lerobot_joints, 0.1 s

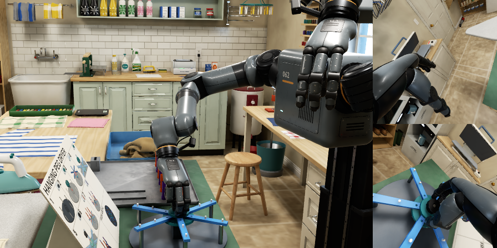R joints 54 55 -70 115 83 -47 -27, 475 -25 96, 2 -1 -100, 1 100 0, 47, tips 17 15 124, 26 79 125, 6 79 124, -13 40 67. L joints 69 147 -38 144 108 -79 71, 362 397 481, -1 0 -100, -73 -69 0, 96, tips 17 13 122, 29 -106 123, 6 -107 125, -18 -107 121. Torso joints 802. Base. Camera 808 1005 605, -31 -92 -24, -95 32 2
{"right_j1.pos": 53.6, "right_j2.pos": 55.3, "right_j3.pos": -70.3, "right_j4.pos": 114.7, "right_j5.pos": 83.4, "right_j6.pos": -46.8, "right_j7.pos": -26.9, "right_grip.pos": 49, "right_thumb_x.pos": 16.8, "right_thumb_y.pos": 15.0, "right_thumb_z.pos": 123.6, "right_index_x.pos": 26.4, "right_index_y.pos": 78.8, "right_index_z.pos": 124.7, "right_middle_x.pos": 5.6, "right_middle_y.pos": 78.7, "right_middle_z.pos": 124.4, "right_ring_x.pos": -13.1, "right_ring_y.pos": 40.1, "right_ring_z.pos": 66.8, "left_j1.pos": 69.1, "left_j2.pos": 146.6, "left_j3.pos": -37.6, "left_j4.pos": 143.9, "left_j5.pos": 108.1, "left_j6.pos": -78.9, "left_j7.pos": 71.4, "left_grip.pos": 100, "left_thumb_x.pos": 16.9, "left_thumb_y.pos": 12.7, "left_thumb_z.pos": 121.9, "left_index_x.pos": 29.1, "left_index_y.pos": -106.0, "left_index_z.pos": 123.5, "left_middle_x.pos": 5.6, "left_middle_y.pos": -106.9, "left_middle_z.pos": 124.6, "left_ring_x.pos": -18.0, "left_ring_y.pos": -107.0, "left_ring_z.pos": 121.0, "t1.pos": 802.3, "forward.pos": 0.0, "left.pos": 0.0, "turn_left.pos": 0.0}

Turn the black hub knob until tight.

{"right_j1.pos": 57.8, "right_j2.pos": 48.8, "right_j3.pos": -67.9, "right_j4.pos": 103.7, "right_j5.pos": 102.4, "right_j6.pos": -60.9, "right_j7.pos": -58.8, "right_grip.pos": 49, "right_thumb_x.pos": 16.5, "right_thumb_y.pos": 14.7, "right_thumb_z.pos": 123.6, "right_index_x.pos": 26.4, "right_index_y.pos": 79.2, "right_index_z.pos": 124.7, "right_middle_x.pos": 5.6, "right_middle_y.pos": 78.4, "right_middle_z.pos": 124.3, "right_ring_x.pos": -13.1, "right_ring_y.pos": 40.1, "right_ring_z.pos": 66.9, "left_j1.pos": 69.0, "left_j2.pos": 146.5, "left_j3.pos": -37.7, "left_j4.pos": 143.8, "left_j5.pos": 108.0, "left_j6.pos": -78.8, "left_j7.pos": 71.3, "left_grip.pos": 100, "left_thumb_x.pos": 16.9, "left_thumb_y.pos": 12.7, "left_thumb_z.pos": 122.0, "left_index_x.pos": 29.1, "left_index_y.pos": -106.0, "left_index_z.pos": 123.5, "left_middle_x.pos": 5.6, "left_middle_y.pos": -106.9, "left_middle_z.pos": 124.6, "left_ring_x.pos": -18.0, "left_ring_y.pos": -107.0, "left_ring_z.pos": 121.0, "t1.pos": 802.3, "forward.pos": 0.1, "left.pos": -0.1, "turn_left.pos": 0.0}
